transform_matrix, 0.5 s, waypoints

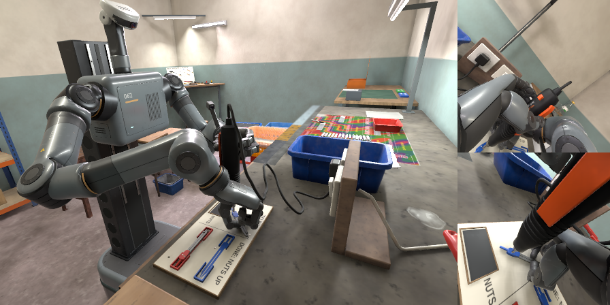R 644 -266 12, -1 -1 -100, 84 54 -2, 0, tips 17 34 108, 24 53 109, 6 45 63, -13 39 58. L 600 -226 188, 14 -99 1, -99 -14 -5, 37, tips 18 -20 124, 26 -74 125, 6 -74 124, -13 -37 60. Base. Camera 816 -664 370, -42 83 -37, 90 43 -5
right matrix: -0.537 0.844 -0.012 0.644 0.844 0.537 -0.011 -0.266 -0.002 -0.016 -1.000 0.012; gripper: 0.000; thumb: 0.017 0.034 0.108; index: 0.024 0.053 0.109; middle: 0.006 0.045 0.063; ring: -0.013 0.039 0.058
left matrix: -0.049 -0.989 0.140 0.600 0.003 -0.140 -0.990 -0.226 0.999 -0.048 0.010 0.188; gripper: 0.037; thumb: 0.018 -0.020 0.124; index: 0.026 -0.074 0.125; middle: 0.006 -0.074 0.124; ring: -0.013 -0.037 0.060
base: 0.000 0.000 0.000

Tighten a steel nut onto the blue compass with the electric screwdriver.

right matrix: -0.535 0.845 -0.009 0.643 0.845 0.535 -0.013 -0.266 -0.006 -0.015 -1.000 0.012; thumb: 0.018 0.042 0.104; index: 0.024 0.046 0.104; ring: -0.013 0.040 0.058
left matrix: -0.036 -0.990 0.138 0.599 0.002 -0.138 -0.990 -0.226 0.999 -0.035 0.007 0.190; gripper: 0.022; thumb: 0.023 -0.057 0.112; index: 0.024 -0.056 0.120; middle: 0.006 -0.057 0.118
